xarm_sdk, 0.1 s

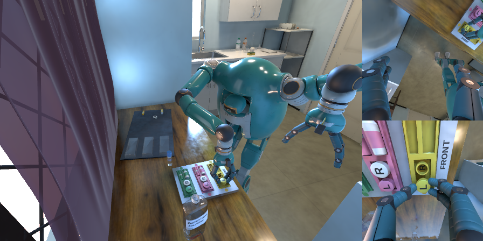R 447 166 48, 6 14 -99, -89 47 1, 22, tips 0 -20 146, 12 19 147, -12 18 146. L 341 397 303, 0 0 -100, 0 -100 0, 126, tips 0 75 145, 12 -74 147, -12 -74 147. Base. Camera 935 433 689, -57 -63 -53, -73 68 -2
right.set_servo_cartesian([447.1, 166.2, 48.5, 179.5, 8.8, -117.8])
right.set_gripper_position(147)
right.move_thumb(0.0, -20.2, 145.6)
right.move_index(11.5, 18.9, 146.7)
right.move_middle(-11.5, 18.4, 146.3)
left.set_servo_cartesian([340.5, 397.4, 303.4, -179.9, 0.0, 0.0])
left.set_gripper_position(850)
left.move_thumb(0.0, 75.1, 145.4)
left.move_index(11.5, -74.1, 146.5)
left.move_middle(-11.5, -74.1, 146.5)
base.move(0.0, 0.0, 0.0)

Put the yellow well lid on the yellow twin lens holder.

right.set_servo_cartesian([446.4, 167.9, 46.4, 179.2, 0.3, -117.8])
right.set_gripper_position(45)
right.move_thumb(0.0, -9.5, 141.7)
right.move_index(11.5, 9.1, 143.8)
right.move_middle(-11.5, 11.6, 144.3)
left.set_servo_cartesian([340.5, 397.7, 302.9, -180.0, 0.0, 0.0])
base.move(0.0, 0.1, 0.0)
